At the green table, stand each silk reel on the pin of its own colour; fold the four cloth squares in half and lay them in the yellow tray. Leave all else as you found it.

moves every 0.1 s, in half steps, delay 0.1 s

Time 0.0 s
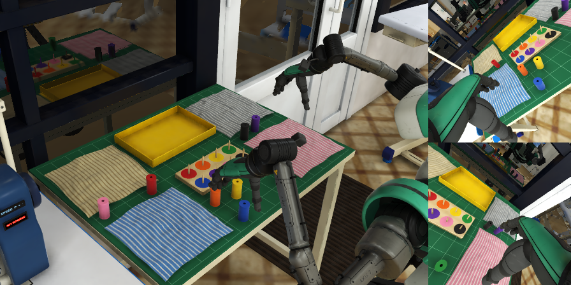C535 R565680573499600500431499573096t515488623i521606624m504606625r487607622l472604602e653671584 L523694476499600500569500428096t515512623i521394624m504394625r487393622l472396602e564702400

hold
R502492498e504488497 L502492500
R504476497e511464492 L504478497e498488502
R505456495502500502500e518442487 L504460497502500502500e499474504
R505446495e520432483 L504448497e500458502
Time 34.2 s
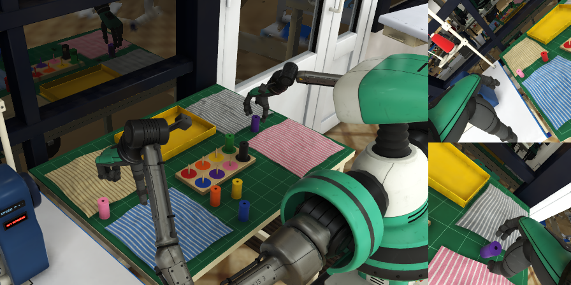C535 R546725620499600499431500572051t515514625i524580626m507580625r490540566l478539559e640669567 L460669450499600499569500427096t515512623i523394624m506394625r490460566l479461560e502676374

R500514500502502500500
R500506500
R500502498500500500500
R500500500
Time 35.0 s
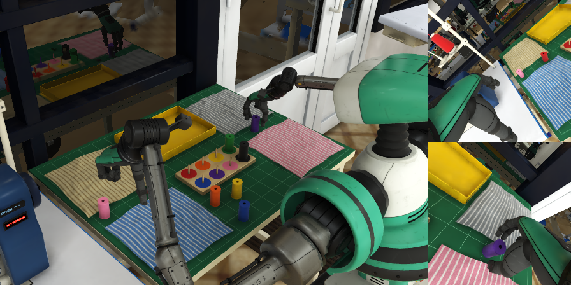C535 R546729620500600500431500573050t515515625i524580626m507579625r490540566l478539559e639670567 L460669450500600499569500427096t515512623i523394624m506394625r490460566l479461560e502676374

Rt500505500i500495500m500495500
Rt500505500i500494500m500495500
Ri500494500m500495500
Rt500505500i500494500m500495500
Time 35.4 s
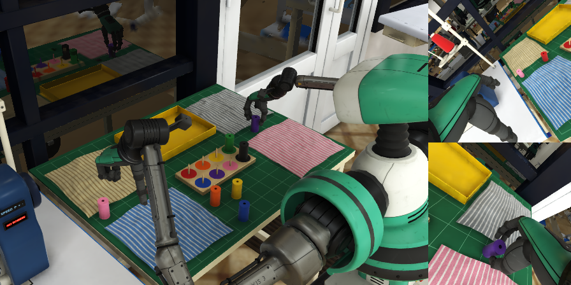C535 R546729620500600500431500573035t515523625i524573626m507573625r490540566l478539559e639670567 L460669450500600499569500427096t515512623i523394624m506394625r490460566l479461560e502676374

Rt500505500i500494500m500495500
Rt500506500i500494500m500495500
Rt500501499i500499499m500495500
Ri500499499m500495500
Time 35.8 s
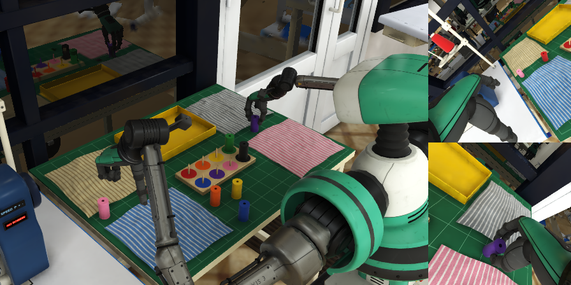C535 R546729620500600500431500573024t515527625i524566626m507566625r490540566l478539559e639670567 L460669450500600499569500427096t515512623i523394624m506394625r490460566l479461560e502676374

Rt500505499i499496500m499500500
Rt500511498i499494499m500499499r500500499l501500499
Rt501513498i499494499m500498499r500500497l501500497
Rm500497498
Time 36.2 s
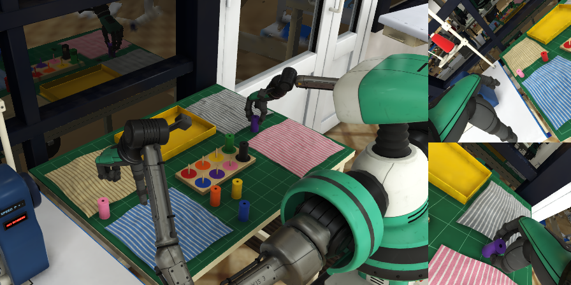C535 R546729620500600500431500573022t515528625i524566626m506565625r490540565l479539559e639670567 L460669450500600499569500427096t515512623i523394624m506394625r490460566l479461560e502676374

Ri499493498r500500497l501500497
Rm500496498r500500497
Rm500496499l500500498
Rr500500497l500500498
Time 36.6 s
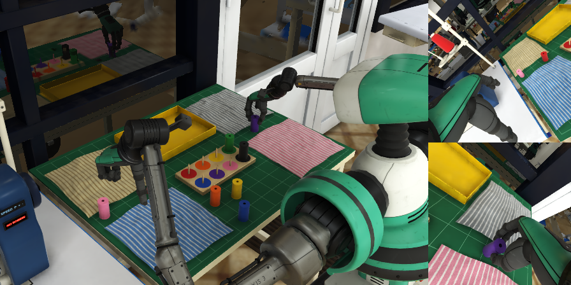C535 R546729620500600500431500573022t515528625i524566626m506565625r490540561l479540555e639670567 L460669450500600499569500427096t515512623i523394624m506394625r490460566l479461560e502676374

R500498498t501511497l500500498
R500490500r500501497l500501498
R500480500t501512497l500501498
R500466500i499492498
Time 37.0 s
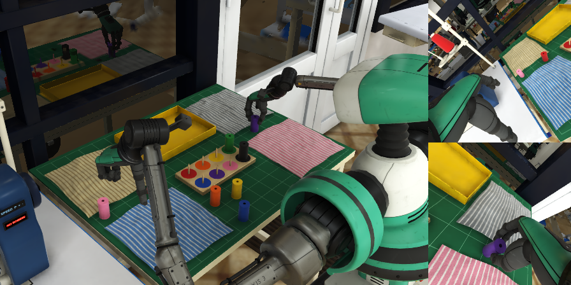C535 R545728620500600500431500573022t515529625i524566626m507565625r490540558l479540553e639670567 L460669450500600499569500427096t515512623i523394624m506394625r490460566l479461560e502676374

R500454500r499501499l500501499
R500438500
R500428498t502512497r500501499e500468502
R497430492r500502499
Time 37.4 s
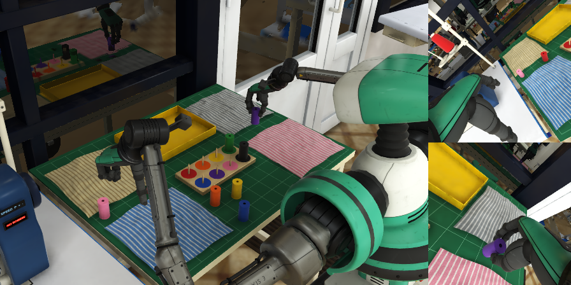C535 R545716620499600500431500573022t515529625i524566626m507565625r490541557l478541551e640665567 L460669450500600499569500427096t515512623i523394624m506394625r490460566l479461560e502676374

R491440481500498500500t502513497
R480464460i498491498
R473484443500496500500
R468494434500494500500
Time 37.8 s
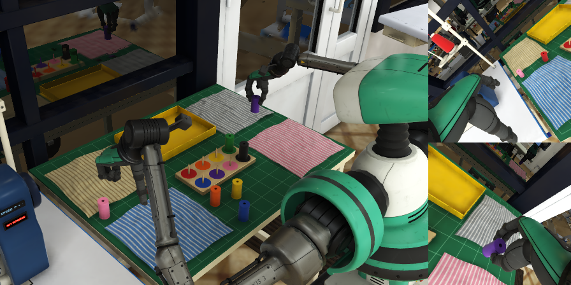C535 R543706614499600500430500572022t515529625i524566626m507565625r490543556l478541551e640661567 L460669450499600499569500427096t515512623i523394624m506394625r490460566l479461560e502676374

R468498432498494500500
R467500428498494500500
R467500428
R467498428498496500500
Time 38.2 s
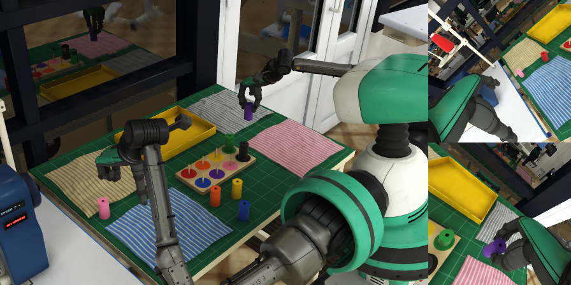C535 R537706601499600499428500569022t515529625i524566626m506565625r490543556l478541551e638661567 L460669450500600499569500427096t515512623i523394624m506394625r490460566l479461560e502676374

R465498428498494500500
R467498428498494502500
R467500430500494502500
R467500430500494500500
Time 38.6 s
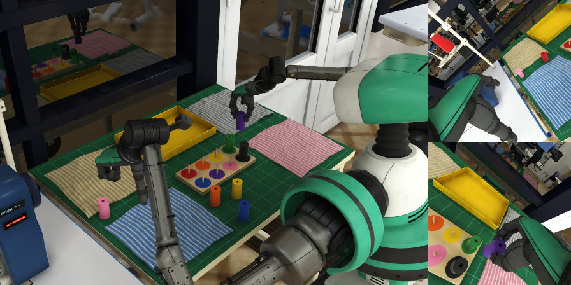C535 R529706585499600499425500566022t515529625i524566626m506565625r490543556l478541551e634661567 L460669450500600499569500427096t515512623i523394624m506394625r490460566l479461560e502676374

R467500428498494500500e467492497
R467498428
R467500430500496500500
R467498430500494500500
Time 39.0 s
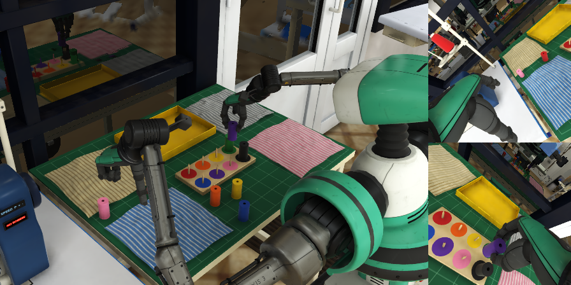C535 R521706568498600498423500563022t515529625i524566626m506565625r490543556l478541551e625660566 L460669450500600499569500427096t515512623i523394624m506394625r490460566l479461560e501676374

R467500430498494502500
R468502434498494502500
R473510441
R482520460500498500500
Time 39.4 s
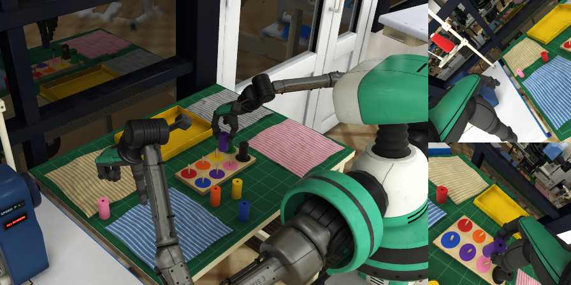C535 R514706553497600498420499560022t515529625i524566626m506565625r490543556l478541551e617660564 L460669450499600499569500427096t515512623i523394624m506394625r490460566l479461560e501676374

R491528477
R497528490
R500522498
hold
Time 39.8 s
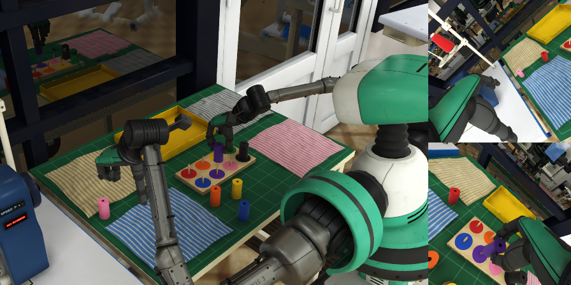C535 R512712549498600497420500560022t515529625i524566626m506565625r490543556l478541551e615662563 L460669450500600499569500427096t515512623i523394624m506394625r490460566l479461560e501676374

R502502500
hold
hold
R498502500504498501500
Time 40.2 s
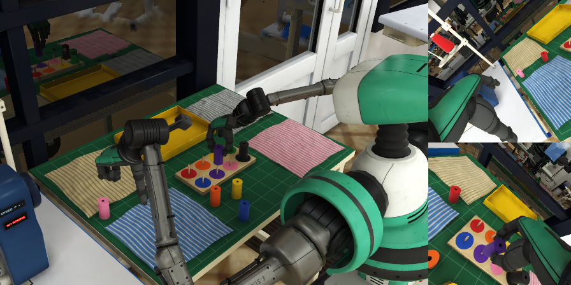C535 R512713549498600498420499560022t515529625i524566626m506565625r490543556l478541551e615663563 L460669450500600499569500427096t515512623i523394624m506394625r490460566l479461560e501676374

R498504500508498503500
R500506500
R500506500
R500506500
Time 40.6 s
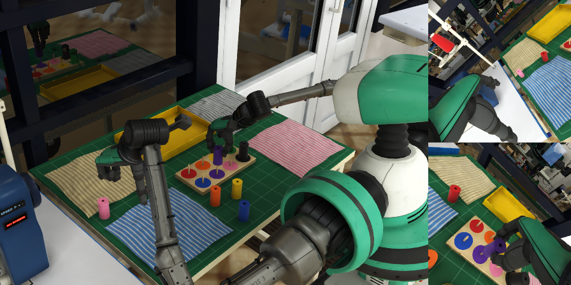C535 R512714549496600501419496559022t515529625i524566626m506565625r490543556l478541551e615663563 L460669450500600499569500427096t515512623i523394624m506394625r490460566l479461560e501676374

R500506500
R500508500
R500510500
R500512500
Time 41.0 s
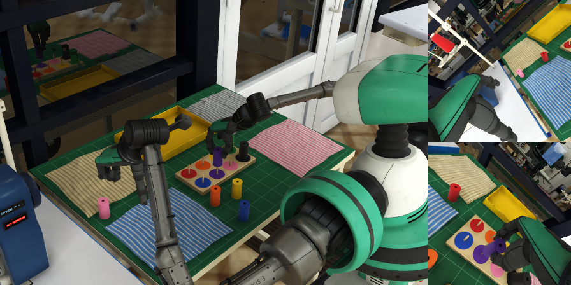C535 R512716549496600501419496559022t515529625i524566626m506565625r490543556l478541551e615664563 L460669450500600499569500427096t515512623i523394624m506394625r490460566l479461560e501676374

R502516500
R502518500
R500518500
R500518500
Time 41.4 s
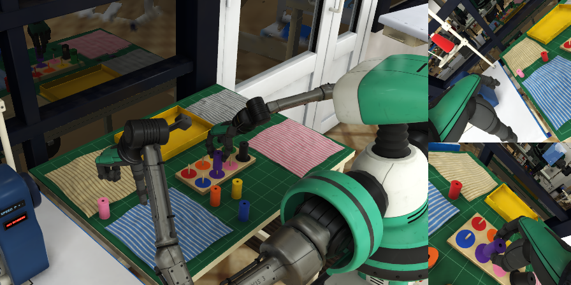C535 R512719549496600501419496559022t515529625i524566626m506565625r490543556l478541551e615665563 L460669450500600499569500427096t515512623i523394624m506394625r490460566l479461560e501676374

R500518500
R500516500
R500512500
R502510500
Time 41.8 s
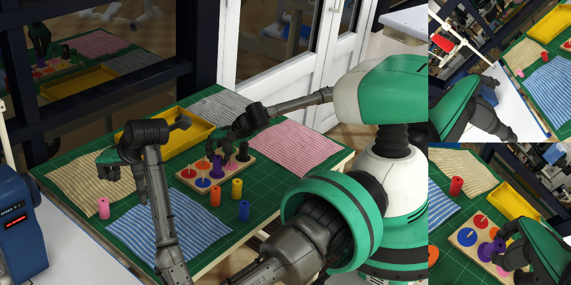C535 R512723549496600501419496559022t515529625i524566626m506565625r490543556l478541551e614667563 L460669450500600499569500427096t515512623i523394624m506394625r490460566l479461560e501676374

R502506500
R500504500t501512497i499490497
hold
hold
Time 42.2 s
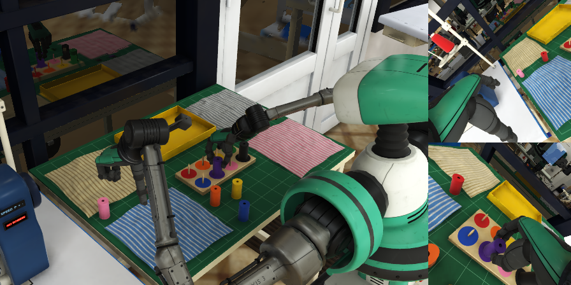C535 R512725549496600501419496559022t515529625i524566626m506565625r490543556l478541551e614668563 L460669450500600499569500427096t515512623i523394624m506394625r490460566l479461560e501676374

hold
Rt501506499i499495499m500498500
Rt501500500i499500500m500499500
Rt500499500i500501500m500501500
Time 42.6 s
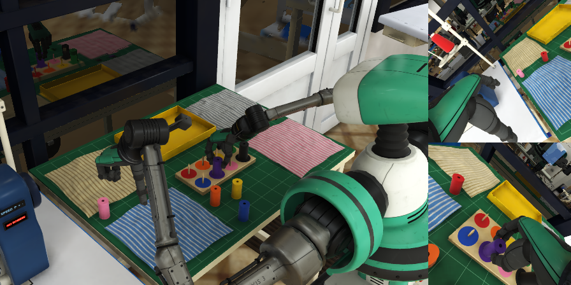C535 R512725549496600501419496559022t514528625i524565626m507565625r490543556l478541551e614668563 L460669450500600499569500427096t515512623i523394624m506394625r490460566l479461560e501676374

Rt500499500i500502500m500502500
Rt500499500i500502500m500503500
Rt500498500i500503500m500503500
Rt500493500i500506500m500507500r500498503l500499502
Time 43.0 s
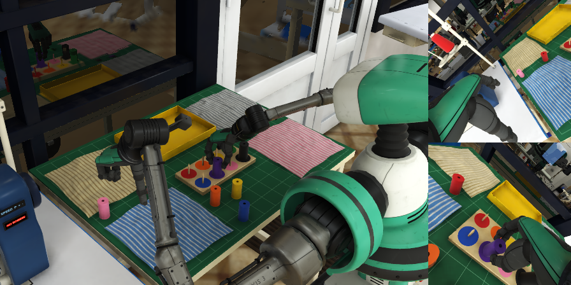C535 R512725549496600501419496559026t515526625i524568626m507567625r490543556l478541551e614668563 L460669450500600499569500427096t515512623i523394624m506394625r490460566l479461560e501676374

Rm500505500r500497504l500498505
Rt500496499i500503499r500500505l500499504
Rr500499504
Rr500500502l501500502
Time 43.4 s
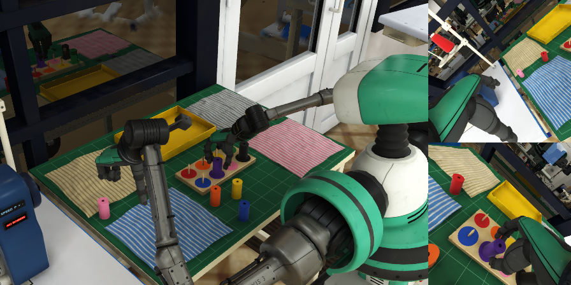C535 R512725549496600501419496559038t515520625i524573626m507573625r490541560l478540555e614668563 L460669450500600499569500427096t515512623i523394624m506394625r490460566l479461560e501676374

Rr500500502
Rr500500502l500500502
Rr500500502l500500502
Rr500500502
Rr500500502
Rl501500501
R502494500 L498502502t500495501i500509501m500506500
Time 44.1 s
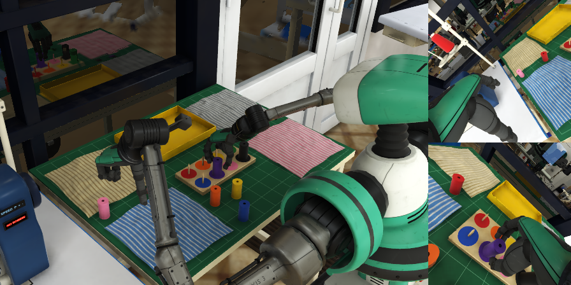C535 R512725549496600501419496559038t515520624i524573625m507573625r490541565l478540559e614668563 L460669450500600499569500427096t515512623i523394624m506394625r490460566l479461560e501676374

R502488500l500499501 L495506509t500489501i500514501m500511500
R500476500 L492512517500502500500t500489501i501513500m500512500
R500464500 L488518526t500487500i501511500m500512500
R502452502 L481524537500504500500t500488500i500505500m500512500
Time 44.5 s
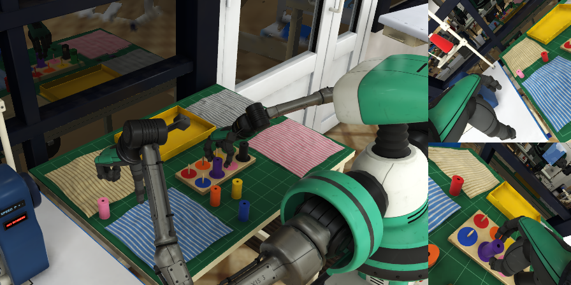C535 R512721549496600501419496559038t515520624i524573625m507573625r490541566l478539560e614666563 L459671453500600499568500427078t515501624i524409625m506406625r490460566l479461560e501674374

R505442503 L477530548500506500500t500495500i500506500m500505500
R518446510500502500500 L472536555502506500500t500495500m500505500
R537462521500504498500 L470540559502504500500t500495500m500502500
R555478532500506498500 L468540559502504502500t501483499i499507500m500508499r500499498l500499498e504380516
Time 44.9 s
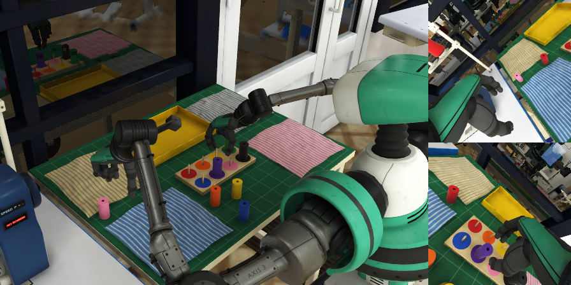C535 R514711550496600501420496559038t515520624i524573625m507573625r490541566l478539560e617662564 L454677461500600499566499425062t515493624i524416625m506414625r490460566l479461560e501663373

R566486539500506498500 L468540559502504502500t500498500i500502500m500501500r500499500l501500500e495404537
R571490542500506498500 L467540562502506500500t500503500i500499500r500500501e486430553
R569492540498506498500 L465540562502506500500t499507500m500498500l500500501
R569492540498506498500 L467542562502506502500
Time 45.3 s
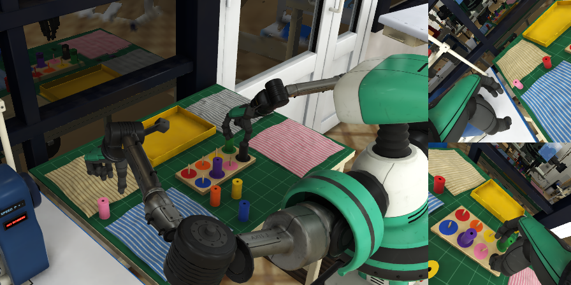C535 R529707559497600501423497563038t515520624i524573625m507573625r490541566l478539560e634660567 L446687476501600498562498422054t515487624i524418625m506417625r490460566l479461560e499638384

R569492540500506498500 L467542562
R569492540500506498500 L467540562502504502500
R569492540500506498500 L467540562502506502500
R569492540500506498500 L468544557502506500500
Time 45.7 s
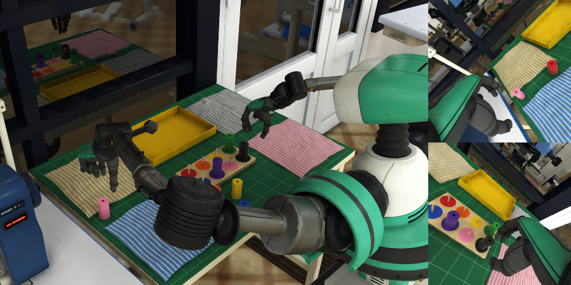C535 R542706567498600501425498566038t515520624i524573625m507573625r490541566l478539560e646660567 L440695488500600499560499420056t515489624i524417625m506417625r490460566l478461560e495634395

R569490540500506498500 L471548553502504500500
R568492538500506498500 L476552544502504502500
R564492537500506498500 L482558529
R557492532498506498500 L488558516
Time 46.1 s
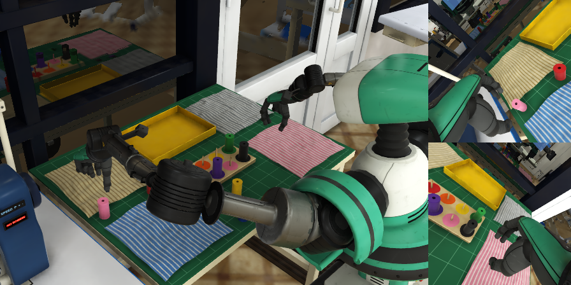C535 R557704576499600501428499570038t515520624i524573625m507573625r490541566l478539560e661661564 L434705499500600499556499417057t515489624i524417625m506417625r490460566l478461560e491637409

R547494527 L493552509
R535496521500502498500 L495540505
R524498513500502498500 L496528503
R513498508 L498514502
